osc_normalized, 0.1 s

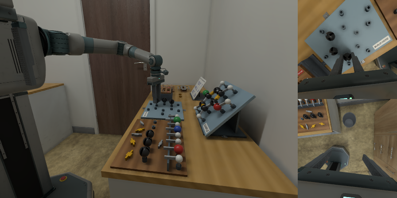R 453 -172 288, 0 0 -100, 0 -100 0, 128. L 494 574 44, 2 3 -100, -25 -97 -4, 32. Base. Camera 834 -285 337, -40 87 -29, 91 42 -2

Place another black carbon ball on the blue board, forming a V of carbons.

[0.000, 0.000, 0.000, 0.000, 0.000, 0.000, -1.00, 0.000, 0.000, -0.003, 0.000, 0.000, 0.000, 0.57, 0.000, 0.000, 0.000]
